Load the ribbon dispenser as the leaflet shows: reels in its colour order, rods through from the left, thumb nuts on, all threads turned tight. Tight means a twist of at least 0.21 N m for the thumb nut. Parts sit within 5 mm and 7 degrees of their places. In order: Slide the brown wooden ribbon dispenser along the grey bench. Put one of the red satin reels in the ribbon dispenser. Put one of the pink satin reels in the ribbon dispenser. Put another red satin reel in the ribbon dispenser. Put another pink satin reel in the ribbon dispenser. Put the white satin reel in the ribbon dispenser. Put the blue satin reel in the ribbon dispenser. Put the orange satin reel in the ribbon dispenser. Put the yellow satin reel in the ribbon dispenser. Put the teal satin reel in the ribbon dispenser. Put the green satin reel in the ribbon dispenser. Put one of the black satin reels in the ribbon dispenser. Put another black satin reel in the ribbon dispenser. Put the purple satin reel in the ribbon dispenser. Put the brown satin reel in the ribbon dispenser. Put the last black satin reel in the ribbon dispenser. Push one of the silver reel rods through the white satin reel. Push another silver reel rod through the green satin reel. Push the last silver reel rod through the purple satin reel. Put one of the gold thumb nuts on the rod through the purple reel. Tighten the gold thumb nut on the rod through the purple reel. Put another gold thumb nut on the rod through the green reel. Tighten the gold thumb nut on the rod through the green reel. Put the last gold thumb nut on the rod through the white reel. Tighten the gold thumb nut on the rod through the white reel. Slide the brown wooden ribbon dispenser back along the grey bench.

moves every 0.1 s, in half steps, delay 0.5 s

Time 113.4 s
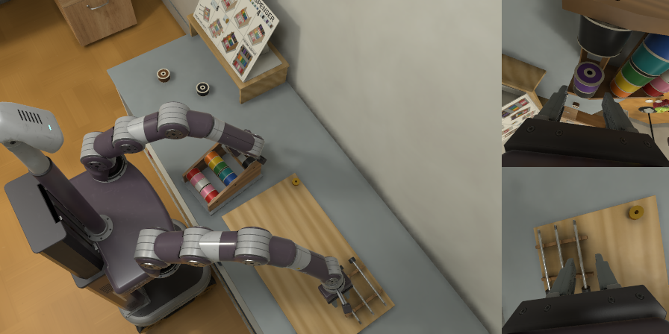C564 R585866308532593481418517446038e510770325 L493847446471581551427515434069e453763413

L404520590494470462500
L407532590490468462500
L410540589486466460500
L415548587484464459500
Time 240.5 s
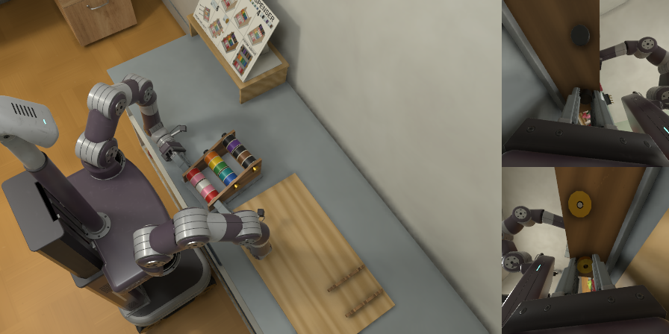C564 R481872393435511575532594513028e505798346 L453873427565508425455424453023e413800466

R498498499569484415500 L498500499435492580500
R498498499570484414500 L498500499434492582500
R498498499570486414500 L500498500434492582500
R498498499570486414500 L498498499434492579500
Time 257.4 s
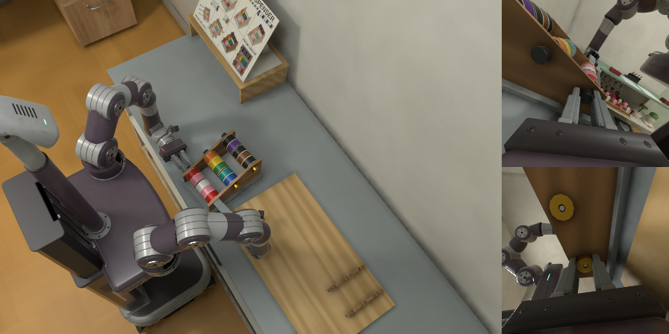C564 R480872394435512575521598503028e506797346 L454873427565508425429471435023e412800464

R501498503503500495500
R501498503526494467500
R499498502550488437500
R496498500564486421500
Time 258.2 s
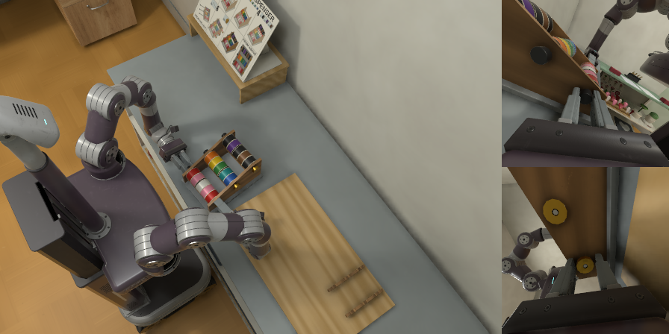C564 R481872394436512576519598500038e506797346 L454873427565508425429471435023e412800464

hold
Le498500496
hold
Re496500500 Le498502492
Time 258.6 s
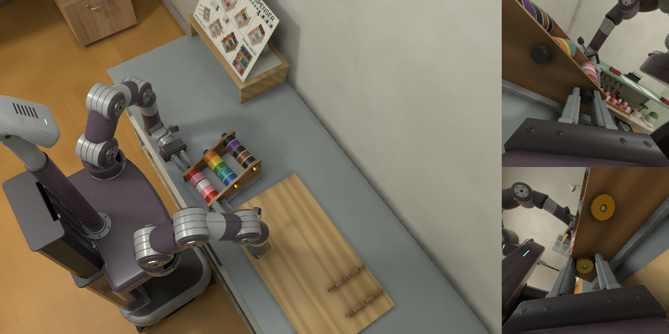C564 R480872394436513576560569539038e504797346 L454873427565508425429471436023e412800464

R498496499 L497496498
Re496500500 Le499500495
hold
hold
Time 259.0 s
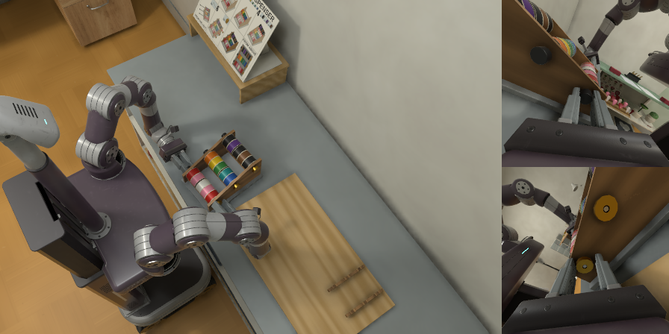C564 R480872394436512576561568540038e504798346 L454873427565508425429471436023e412800464

Re499502502 Le500502500
hold
hold
hold
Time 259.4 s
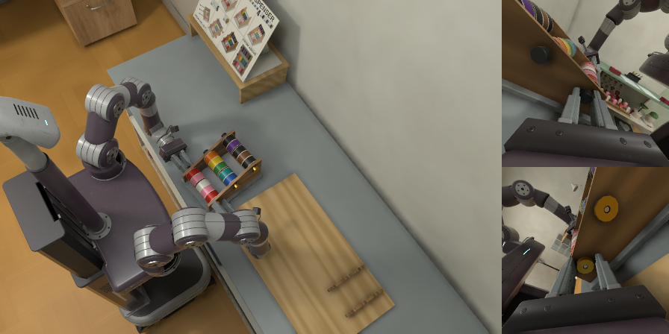C564 R480872394436512576561568540038e503797346 L454873427565508425429471435023e412800463

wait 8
R497498498500504500500 L498498499509498508500
R495500497500510500500 L496500500520496518500
R495500497500512500500 L496500500526494522500
R494500499500510500500 L497500498525494521500
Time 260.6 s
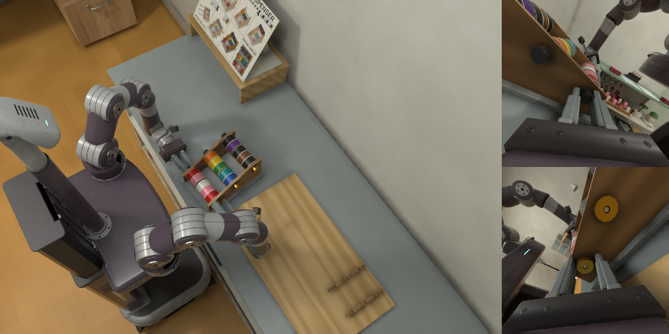C564 R480872394436512576561569540038e503798346 L454873427565508425429471435023e411800463

R494500499 L498500496515496513500
hold
R493500500498500499462 L499500495
hold
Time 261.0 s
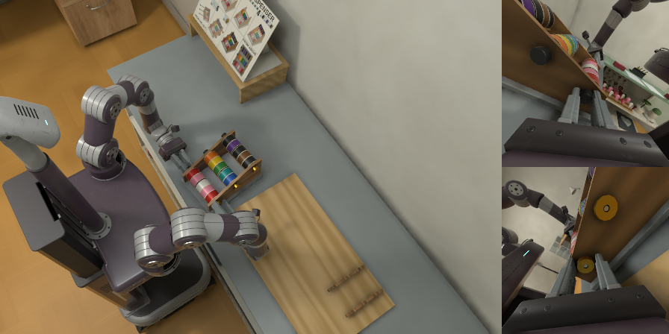C564 R480872394439512579562569537038e503797345 L453873427565520427432471432024e411795461

hold
hold
R497498505 L503500499
R502498513 L508500507
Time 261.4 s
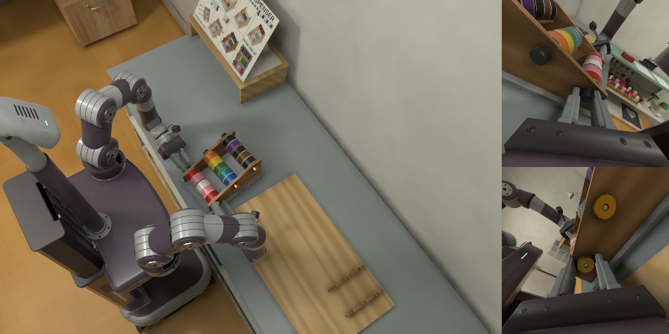C564 R480872393442512580563569535038e503797344 L453873428564531430435473429024e411787459

R515498527 L520500521
R529498546500504500500 L536500542
R540498562 L548500557
R547498571 L554502566502496501500
R550498573500504500500 L557502570502496501500
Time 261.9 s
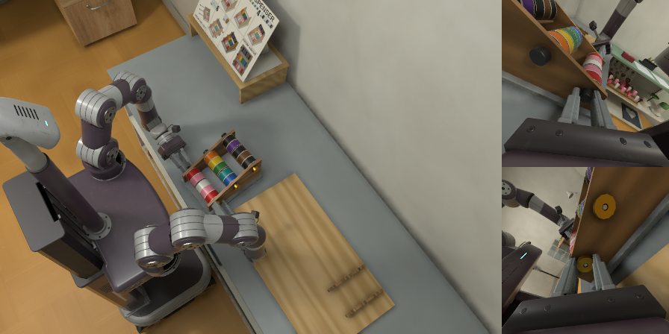C564 R480872393442513580564569535029e503797344 L453873428564531430435473429024e411787459

R550498573501506498500 L559502571
R551498576 L560502572503496499500
R553498577498506499500 L560502572
R553498577498506499500 L560502572503496499500
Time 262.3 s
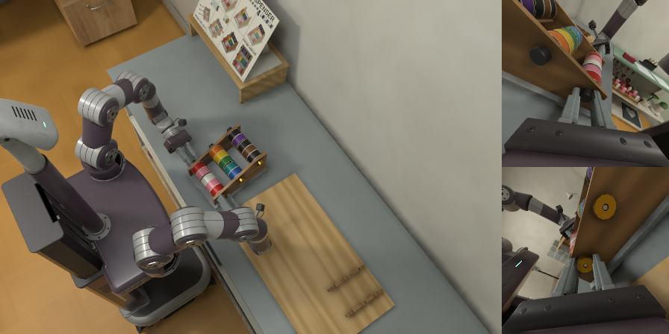C564 R486872402442512580563569535029e503798349 L459873436563531429434472430023e413789461

R552498574 L560504572
R552498574499506497500 L559504571504496500500
R552498574 L559504571
R555496578499506497500 L562504573
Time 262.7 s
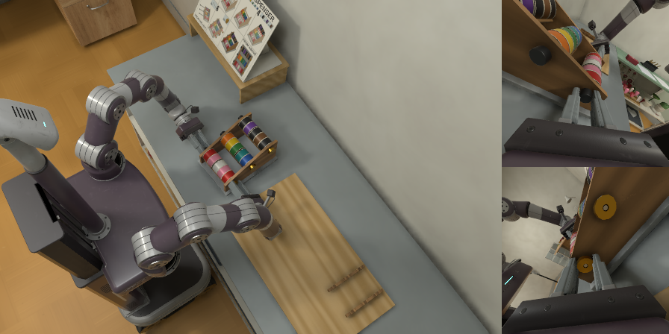C564 R496872415442512581563569535029e504802357 L469873450562531427433471431023e418793465

R555496578498508499500 L561504574
R550496573 L560504569504496500500
R544496564 L552506562
R536496553 L543506550
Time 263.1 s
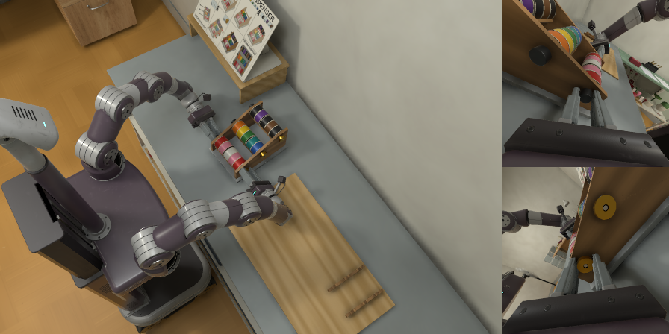C564 R506872429443512581564569535029e505808364 L480873464561530426432471432023e422801470

R527496541501506498500 L535506536
R516496528 L524506523
L515506511502494501500
hold
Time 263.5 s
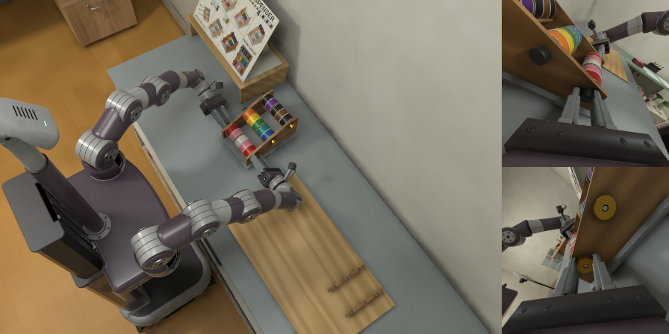C564 R515872443444512582564569533029e505817369 L490872478559531426431471433023e426813474

hold
R503496511498502499517 L509506505502494501512
hold
R498496508500502500500
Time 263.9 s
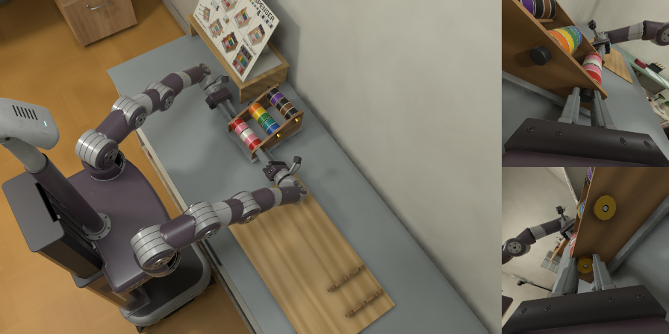C564 R520872449445512583565569533029e505825371 L494872484560531426431472433023e427823476

hold
R497496505 L502500497
R502494497 L497492501
R506490482 L489480503
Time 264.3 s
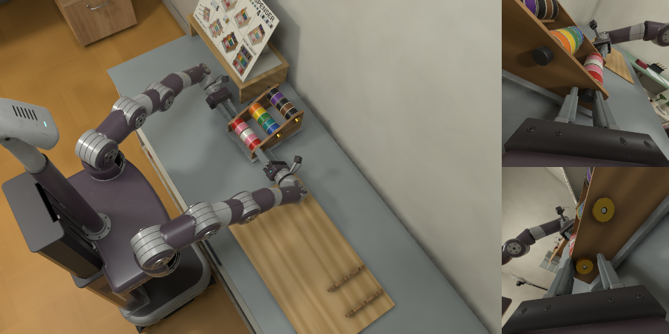C564 R520873449445513583565569533046e505826371 L495873485560531426432472432036e427824476

R504480456 L470460504
R496468435 L450444499
R478450425 L430436490
R461438424 L417434480
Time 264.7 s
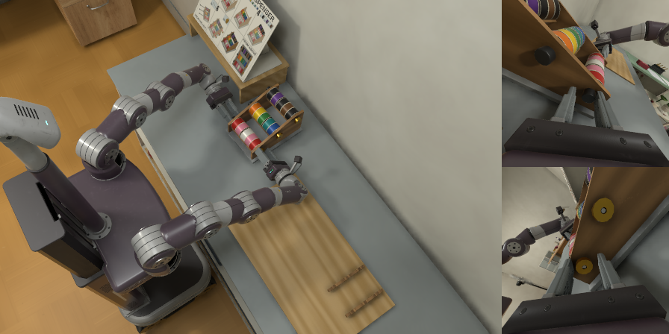C564 R520873449445512583565569533046e505825371 L495873485561531427433472432036e427823476

R453430425 L413434475
R455432430 L417438475
R464446447 L435452481
R474464464 L455468486
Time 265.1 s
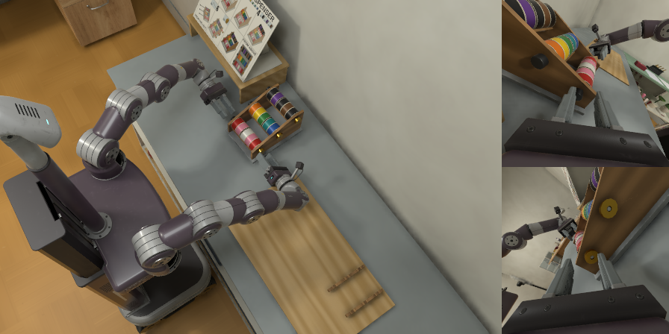C564 R521868440447512584566569532046e507817368 L488865486562531428434472431035e424812477

R488482481 L477484492
R495492493500496500500
hold
L498498499
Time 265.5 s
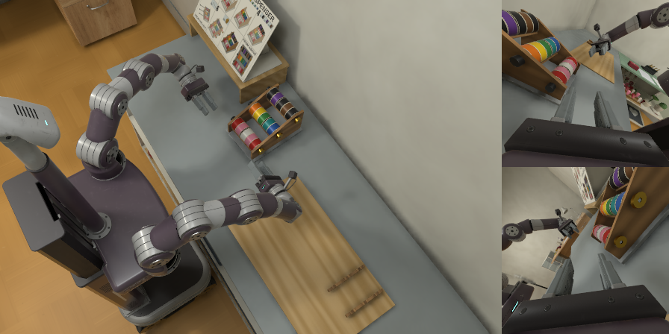C564 R513854425448513584566568531046e505795360 L471852481562532429434473430035e415791474

hold
hold
R499498497
R501496498
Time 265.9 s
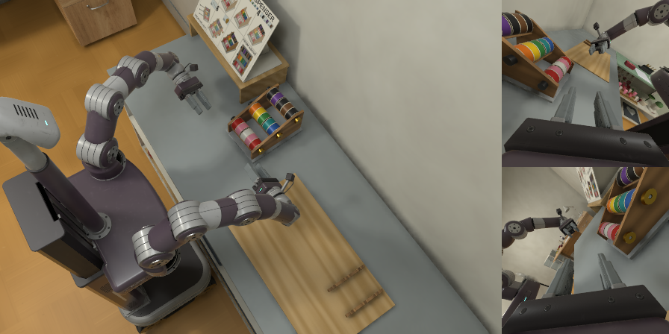C564 R510851422446513583566568532046e504789357 L467850479562532428433472431035e412786473

hold
hold
hold
hold
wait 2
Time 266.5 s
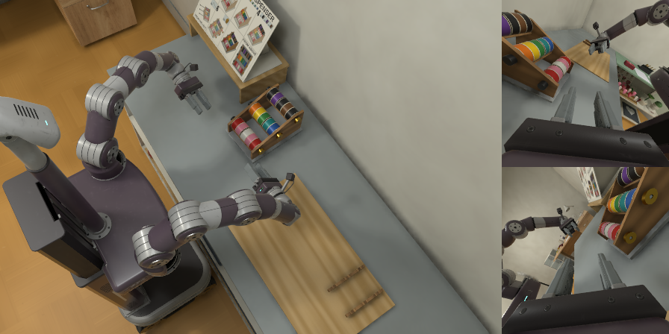C564 R510851422446513583565568532046e504789357 L467849480561532428433472431035e412786473

hold
hold
hold
hold
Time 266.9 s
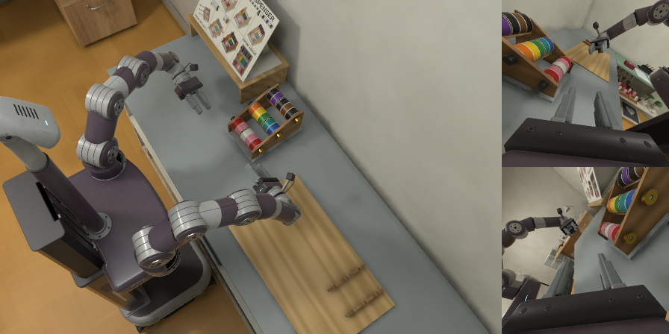C564 R511851422446513583565568532046e504789357 L467849480561532428433472431035e412786473

hold
hold
hold
hold
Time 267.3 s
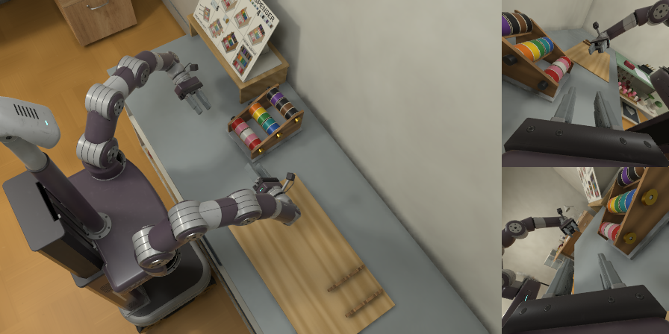C564 R511851422446513583565568532046e504789357 L467849480561532428433472431035e412786473

done
